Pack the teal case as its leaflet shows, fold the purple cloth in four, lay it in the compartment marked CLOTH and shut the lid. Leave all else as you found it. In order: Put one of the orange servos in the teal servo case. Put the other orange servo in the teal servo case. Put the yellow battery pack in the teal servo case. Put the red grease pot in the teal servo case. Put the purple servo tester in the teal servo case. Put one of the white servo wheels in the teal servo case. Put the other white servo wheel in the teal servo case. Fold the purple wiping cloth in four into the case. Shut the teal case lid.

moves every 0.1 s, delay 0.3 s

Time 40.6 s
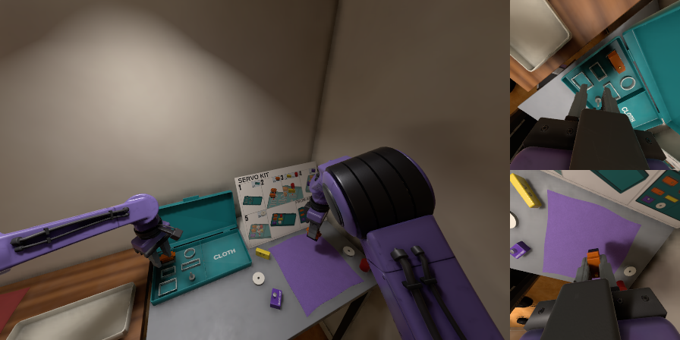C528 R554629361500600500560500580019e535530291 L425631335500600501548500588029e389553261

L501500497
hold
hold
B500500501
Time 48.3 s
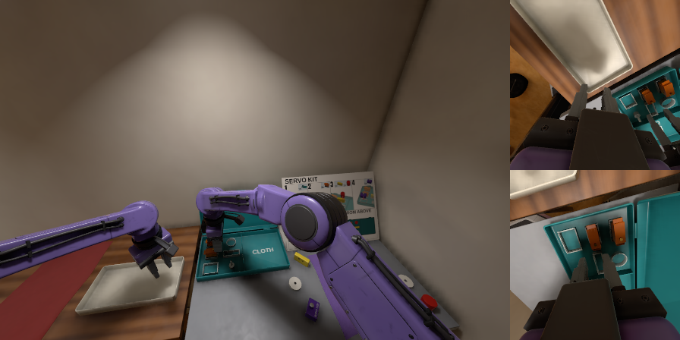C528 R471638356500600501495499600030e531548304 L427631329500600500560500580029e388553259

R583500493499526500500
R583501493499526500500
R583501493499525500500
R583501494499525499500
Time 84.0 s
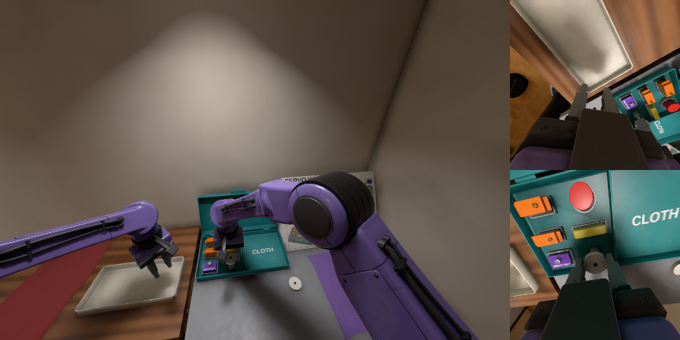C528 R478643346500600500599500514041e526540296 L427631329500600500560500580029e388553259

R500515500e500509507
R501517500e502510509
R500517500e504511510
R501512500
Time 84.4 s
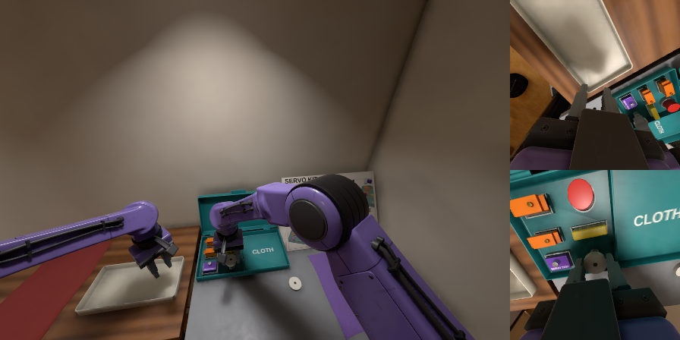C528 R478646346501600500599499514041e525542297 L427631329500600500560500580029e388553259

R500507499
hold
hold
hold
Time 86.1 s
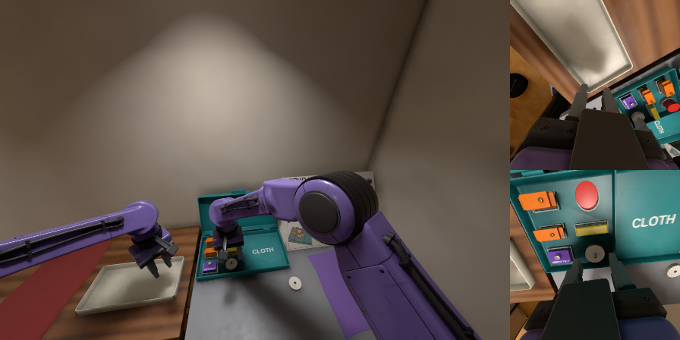C528 R478639346501600501596499529051e531538298 L427631329500600500560500580029e388553259

R510490500500461499500
R511492500500461500500e524500509
R512494500500461500500e526502510
R514495500500461500500
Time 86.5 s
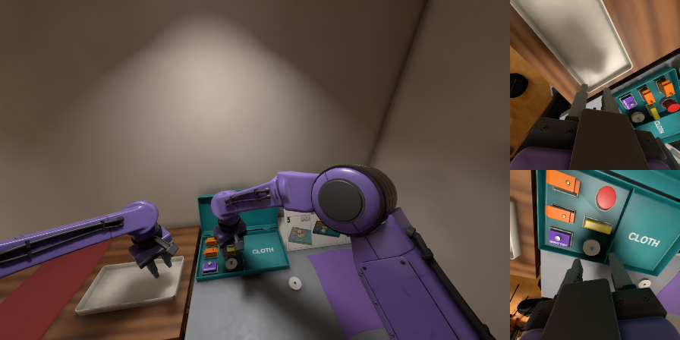C528 R481634346501600500576499566051e537537299 L427631329500600500560500580029e388553259

R515496501500460500500
R515497500500460500500
R516498500499460499500
R520499500499464499500
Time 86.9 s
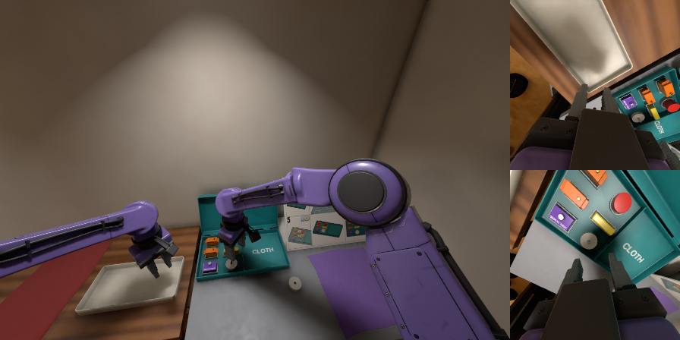C528 R484632346500600501541499591051e545537302 L427631329500600500560500580029e387553259

R525499500499470500500
R524499500500478500500
R517499500
hold
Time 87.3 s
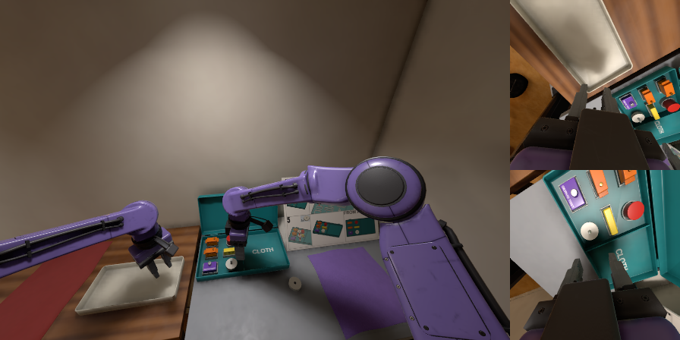C528 R490631346501600500500500600051e553539304 L427631329500600500560500580029e388553259

hold
hold
hold
B500500499
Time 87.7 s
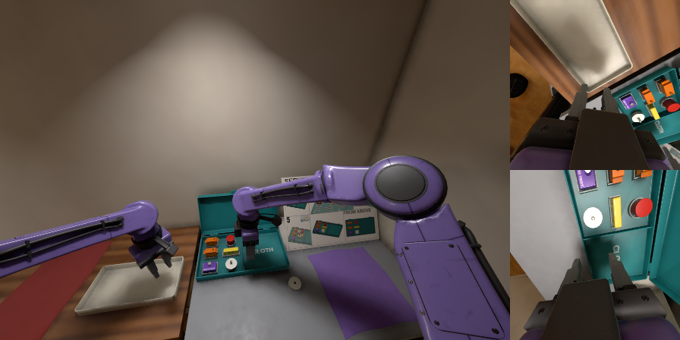C528 R495631346500600501485499599051e558538304 L427631329500600500560500580029e387553259

B500500493
B500500481
R501500500 B500500466
L502500501 B500500452
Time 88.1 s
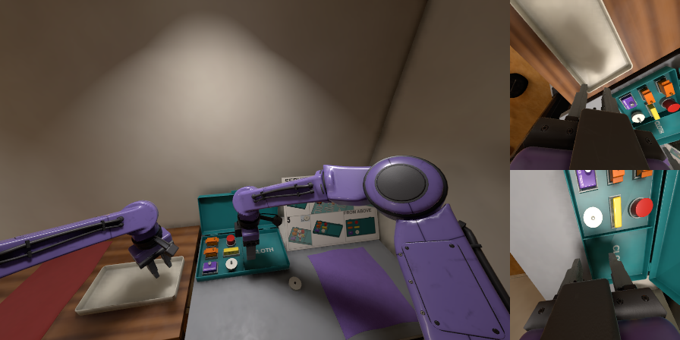C528 R495631346500600501485499599051e558538304 L427631329500600500560500580029e388553259

B500500440
R502500500 B500500430
R502500500 B500500423
L501499500 B500500419
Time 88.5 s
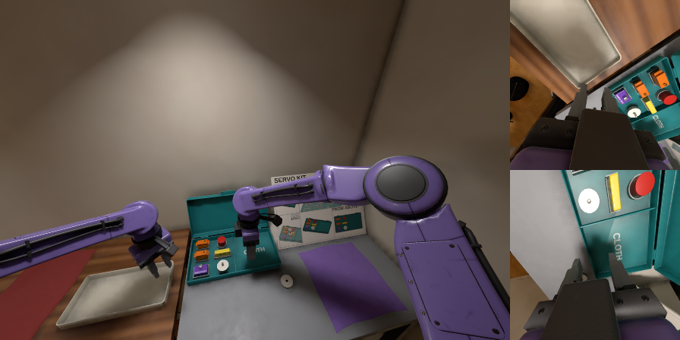C528 R496631346501600501486499599051e560538303 L427631329500600500560500580029e389553262

B500500418
B500500419
L501500500 B500500423
B500500430
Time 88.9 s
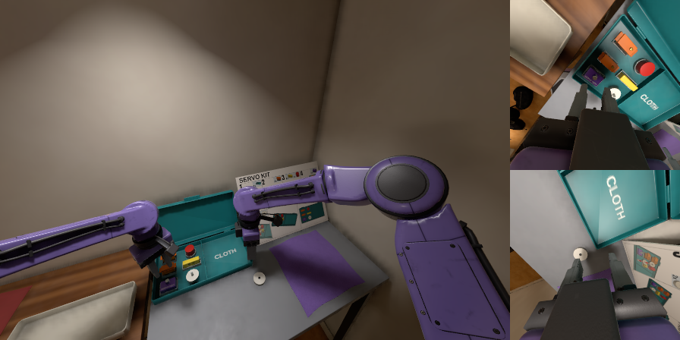C528 R496631346500600501486500599051e561538303 L428631329500600500560500580029e389553262

B500500440
L499500499 B500500452
B501500465
R498500499 L498500499 B501500480
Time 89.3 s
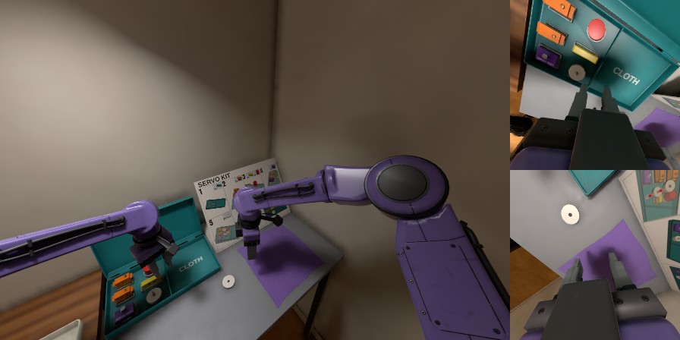C528 R496631346500600501486500599051e560538303 L428631329500600500560500580029e389553261

L498500499
R497500500 L498500499
hold
hold
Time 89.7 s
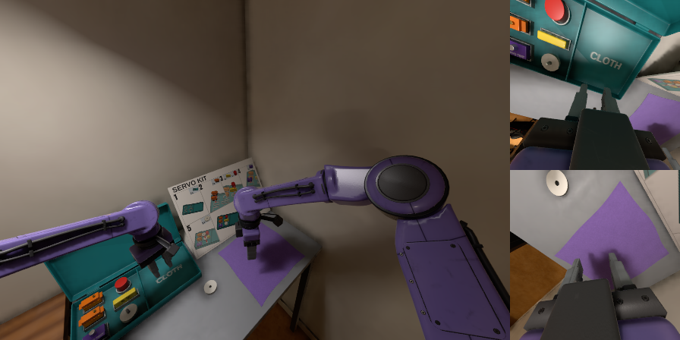C528 R496631346500600501486499599051e558538304 L427631329500600500560500580029e388553259

hold
hold
L516503499500502500527
L533505499500504500500
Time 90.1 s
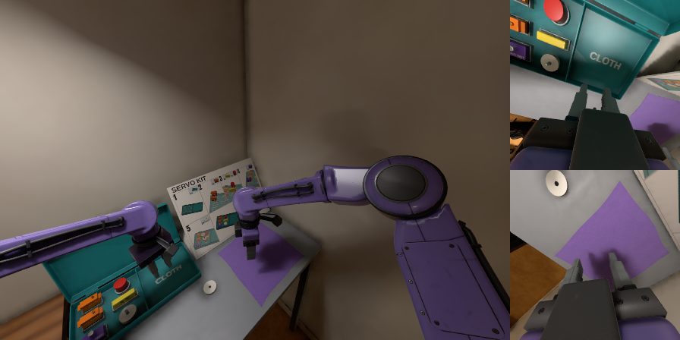C528 R495631346500600501486499599051e558539304 L427631329500600500560500580029e388553259

L554509498500508500500e523498523
L566510498500510500500e530499528
L571513498500512500500e534501530
L569516497500511500500e536504530
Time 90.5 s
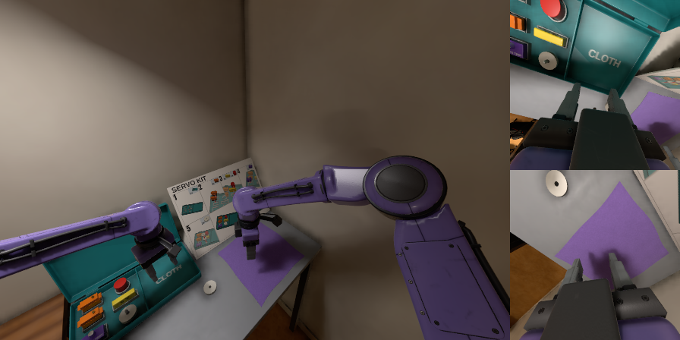C528 R495631346501600501486499599051e558538304 L433632329500600500562500579056e392552262

L556522498500509500500
L541527498500506499500
L523524499
L511517499
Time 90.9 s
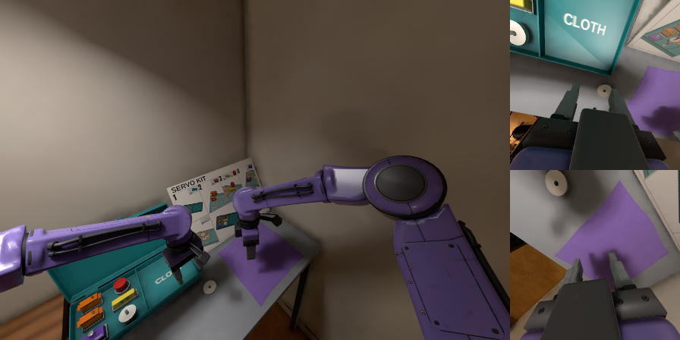C528 R495631346500600501486499599051e558538304 L454636328499600500570501571056e402553272

L503508500
hold
hold
hold
